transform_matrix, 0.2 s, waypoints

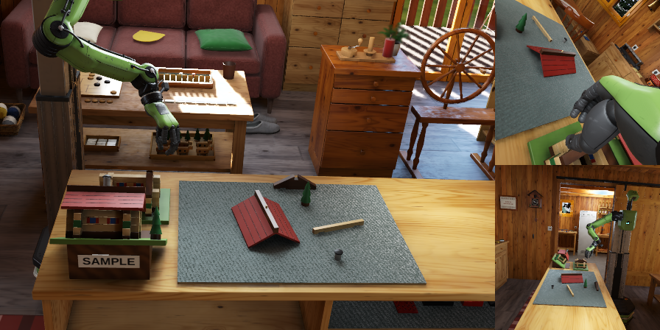R 284 -481 163, -5 -14 -99, 64 -76 7, 27, tips 15 26 125, 24 68 125, 6 68 125, -10 40 66. Base. Camera 320 -2125 1036, 11 87 -49, 99 -9 8
matrix: 0.764 0.643 -0.054 0.284 0.632 -0.762 -0.138 -0.481 -0.130 0.071 -0.989 0.163; gripper: 0.027; thumb: 0.015 0.026 0.125; index: 0.024 0.068 0.125; middle: 0.006 0.068 0.125; ring: -0.010 0.040 0.066
base: 0.000 0.000 0.000

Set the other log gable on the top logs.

matrix: 0.760 0.648 -0.060 0.287 0.636 -0.759 -0.140 -0.481 -0.136 0.068 -0.988 0.162; thumb: 0.015 0.025 0.125
base: 0.082 0.000 0.000
